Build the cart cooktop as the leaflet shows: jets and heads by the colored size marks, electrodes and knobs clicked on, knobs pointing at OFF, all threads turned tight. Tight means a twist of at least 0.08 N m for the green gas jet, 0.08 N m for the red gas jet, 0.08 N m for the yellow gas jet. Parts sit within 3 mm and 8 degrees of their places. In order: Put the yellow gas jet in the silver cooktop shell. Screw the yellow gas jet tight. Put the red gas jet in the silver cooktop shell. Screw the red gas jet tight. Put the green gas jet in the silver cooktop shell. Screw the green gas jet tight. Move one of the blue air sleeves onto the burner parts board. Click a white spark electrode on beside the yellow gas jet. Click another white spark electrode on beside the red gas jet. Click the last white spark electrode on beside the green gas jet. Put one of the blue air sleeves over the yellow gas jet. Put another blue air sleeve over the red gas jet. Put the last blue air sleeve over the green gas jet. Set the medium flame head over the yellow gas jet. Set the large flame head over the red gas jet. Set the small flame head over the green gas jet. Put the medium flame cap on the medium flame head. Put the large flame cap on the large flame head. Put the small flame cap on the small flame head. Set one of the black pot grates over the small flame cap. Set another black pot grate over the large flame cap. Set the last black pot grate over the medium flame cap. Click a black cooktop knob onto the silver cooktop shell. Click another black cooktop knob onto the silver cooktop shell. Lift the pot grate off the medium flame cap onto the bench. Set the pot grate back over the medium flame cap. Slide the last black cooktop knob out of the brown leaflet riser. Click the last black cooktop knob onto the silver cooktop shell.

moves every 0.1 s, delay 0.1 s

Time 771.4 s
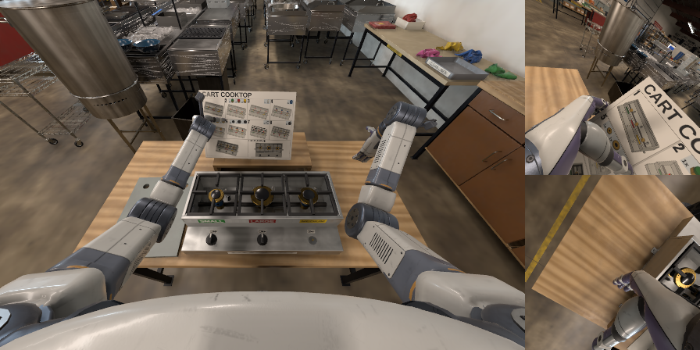C552 R607620384504554584497584446096t515488623i521606624m504607625r488607622l472604602e571611294 L445618425538547579592483466096t515512623i521394624m504394625r487393621l472396602e428608299 E500552

hold
Li500501500
L500500500
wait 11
L505500500
L510500500
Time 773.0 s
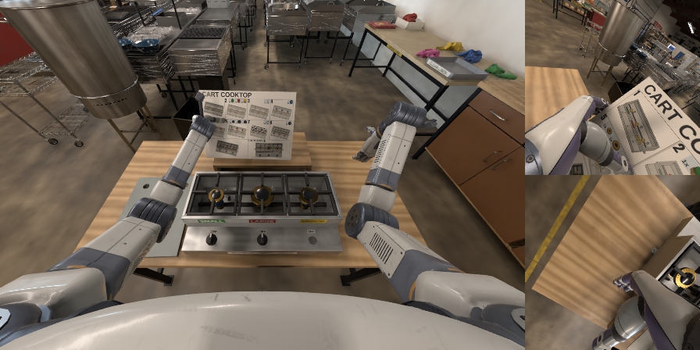C552 R607621384504554584497584446096t515488623i521606624m504607625r488607622l472604602e570611294 L445618424539547579592483466096t515512623i521394624m504394625r487393621l472396602e428608299 E500552

L514500499
L514500499i500501501
L514500499
L514500500i500502501
